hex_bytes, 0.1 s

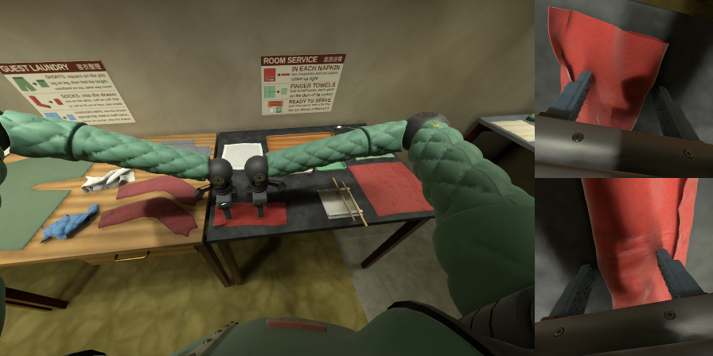R -30 608 421, 0 100 -1, 11 -1 -99, 72. L -155 609 412, 0 100 0, -11 0 99, 72. Base. Head -7 46. Camera 1430, 0 72 69, 100 0 0

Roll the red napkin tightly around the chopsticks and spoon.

80980081380080080057A7FF7FC81780080080058D800800800800800
